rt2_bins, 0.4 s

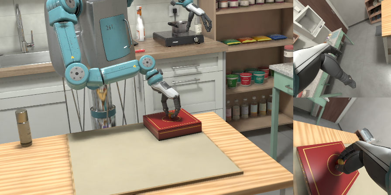R 455 -155 78, 1 -1 -100, 98 -21 1, 17, tips 15 29 124, 23 61 125, 6 61 125. L 335 447 323, 0 0 -100, -100 0 0, 96, tips 15 12 123, 21 -106 124, 4 -106 125. Base. Camera 1122 -1495 641, -48 82 -31, 87 48 -6

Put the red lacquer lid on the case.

0 128 128 127 128 128 128 198 127 116 130 129 135 129 128 134 130 128 128 128 128 128 128 0 128 128 128 128 128 128 128 128 128 128 128 128
